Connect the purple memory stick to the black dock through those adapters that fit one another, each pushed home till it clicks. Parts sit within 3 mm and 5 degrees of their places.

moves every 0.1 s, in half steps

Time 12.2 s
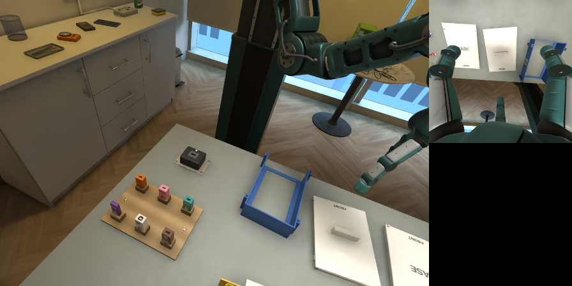C543 R591571310499599489437508577148t500416653i573542653m427542653e557548382

hold
R491502508500502500500t500506500i495497500m505497500
R475504519499504502500t500512500i490494500m510494500
R454508533498506506500t500511500i490494500m510494500
R437512545498508509500t500509500i491495500m509495500
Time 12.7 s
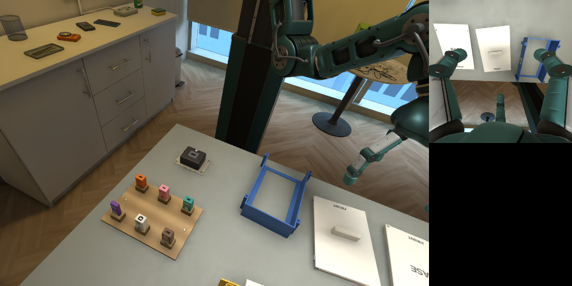C543 R584572315496599488439507579128t500427653i563536653m437536653e555551386

R421516553498510509500t500506500i491495500m509495500
R407516554498512509500t500505500i491495500m509495500
R399518551500514510500t500505500i491495500m509495500
R395520547500514510500t500507500i491495500m509495500
R396520543500514510500t500508500i491495500m509495500
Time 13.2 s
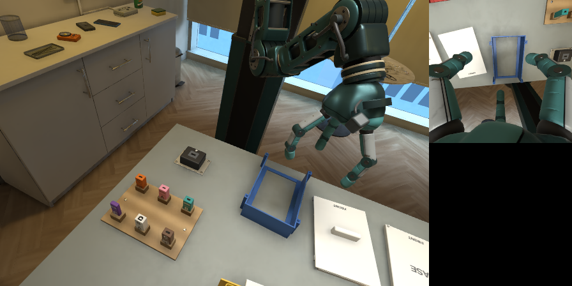C543 R558577328487598487449504586102t500437653i550529653m450529653e544561400

R396518543500514510500t500508500i490494500m510494500
R396518543500514510500t500508500i490494500m510494500
R394520542499514512500t500508500i490494500m510494500
R396520543499514512500t500508500i490494500m510494500
R398518547500514510500t500508500i489494500m511494500
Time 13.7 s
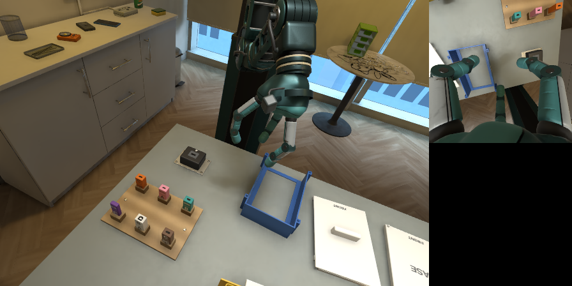C543 R530582340477597488460501592071t500450653i535520653m465520653e536565415

R400518554500514510500t500511500i489494500m511494500
R403518559500514510500t500512500i490494500m510494500
R407518564500514510500t500513500i495497500m505497500
R410518570500514510500t500513499i496498499m504498499
R415518573500514510500t500506498i492495497m508495497
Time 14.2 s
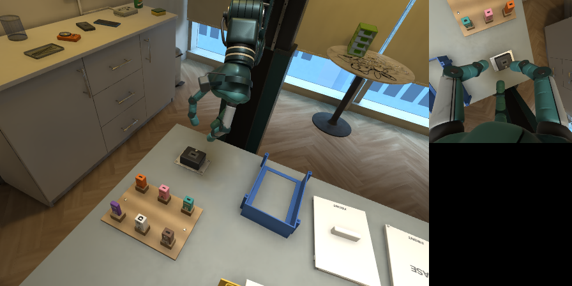C543 R504587357468594491472499596042t500468653i524514653m476514653e535567431

R419518579500514510500t500519493i474485487m526485487
R423518582500514510500t500504500i501500500m499500500
R425516586501514508500t500512497i490494495m510494495
R428516589501514508500t500494504i514508506m486508506
R430516590500514510500
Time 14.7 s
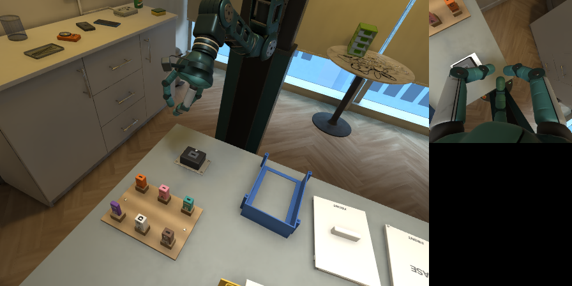C543 R485591378461592495483498599017t500479650i513507648m487507648e545566442

R433516592500514510500
R433516592503514510500
R433516592503514510500
R433516592503514510500
R432516594503514510500
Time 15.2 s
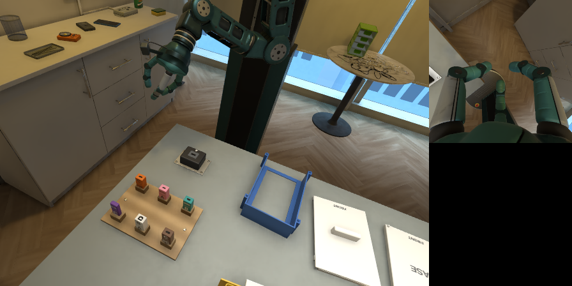C543 R466596405453588501497497600038t500472653i523513652m477513652e554565436

R430516593503516510500
R429516592503516510500
R427516588504516511500
R429516579504516511500
R433514570504514508500
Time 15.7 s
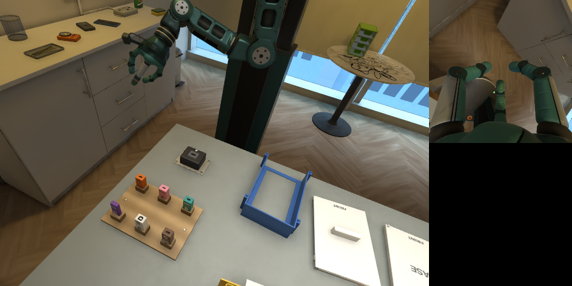C543 R448599426446584509510496599038t500472653i523513652m477513652e545566429

R445510554504512508500
R458508538502510507500
R476506522
R491502508502502501500
hold
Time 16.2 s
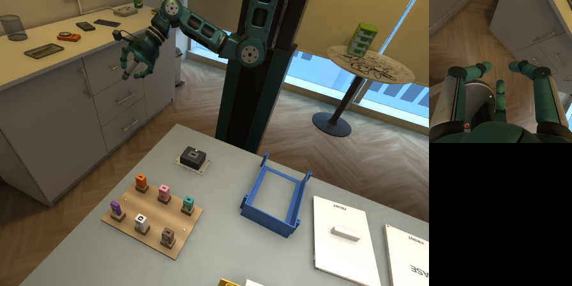C543 R439601436443581514517494598038t500472653i523514652m477513652e537567430

hold
hold
hold
R500498500
R500488500e500488500
R500470500e500470500
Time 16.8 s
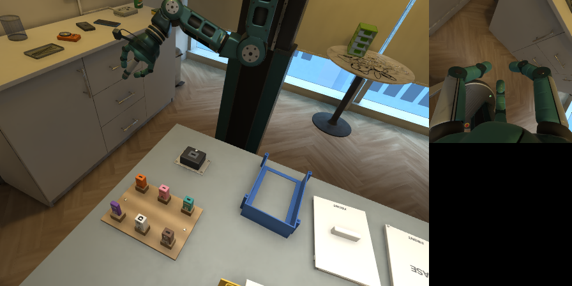C543 R439599435443581514517494598038t500472653i523514652m477513652e537566430

R500458500e500458500
R500458500e500456500
R500466500e500464500
R500482500e500480500
hold
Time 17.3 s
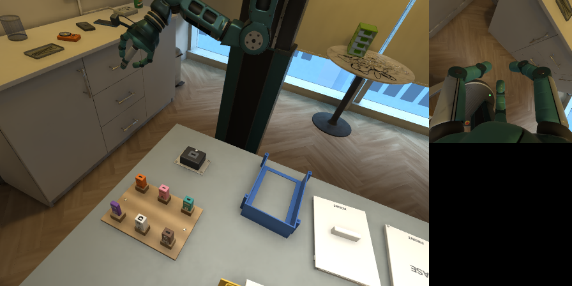C543 R439591435443581514517494598038t500472653i523514652m477513652e537557430

hold
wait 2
B500500501
B499500506
B497500514
B496500522
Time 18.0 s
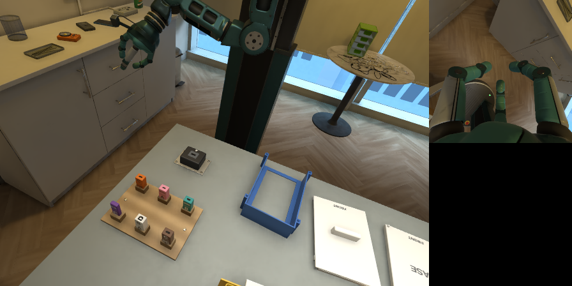C543 R439591434443581513515494599038t500472653i523514652m477513652e538557431

B494500530
R501500498 B493500538
B491500545
B490500552
B489499558
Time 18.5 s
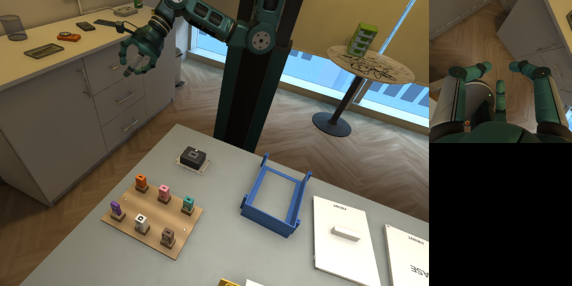C543 R444591422442581505500494600038t500472653i523514652m477513652e542557434

B488499564
B487499568
B486499572
B485499577
B484499580
